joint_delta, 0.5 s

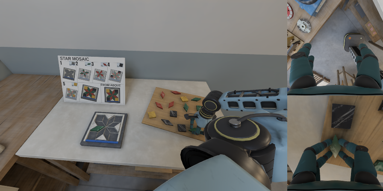R joints 61 129 -101 133 79 -53 46, 177 -468 887, 0 0 -100, 76 -65 0, 14, tips 18 -14 131, 19 16 131, -19 17 131, -19 -15 131. L joints 24 112 -10 110 -66 98 -75, 352 441 1159, 0 0 -100, 0 -100 0, 112, tips 19 66 131, 19 -66 131, -19 -66 131, -19 66 131. Torso joints 739. Base. Head -40 44. Camera 114 -52 1443, 55 -46 -70, -64 -77 0

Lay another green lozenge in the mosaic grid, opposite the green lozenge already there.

R500499501499501499500486t500512495i500482492m500484493r500518492 L498500503500500500501500 B500500500
